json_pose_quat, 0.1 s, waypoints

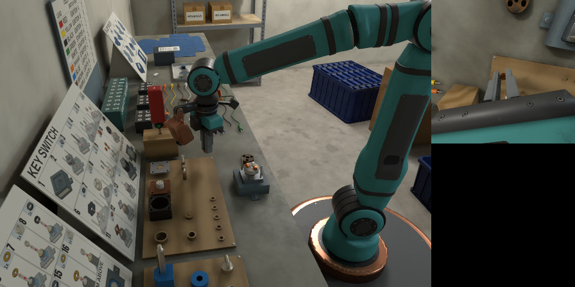R 485 -239 55, 0 -1 -100, -14 99 -1, 12. Camera 791 529 596, -34 -77 -54, -91 41 -1
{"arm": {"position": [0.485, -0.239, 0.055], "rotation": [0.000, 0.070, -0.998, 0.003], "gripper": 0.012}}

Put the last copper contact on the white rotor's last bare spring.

{"arm": {"position": [0.450, -0.182, 0.094], "rotation": [0.000, 0.145, -0.989, 0.003], "gripper": 0.000}}
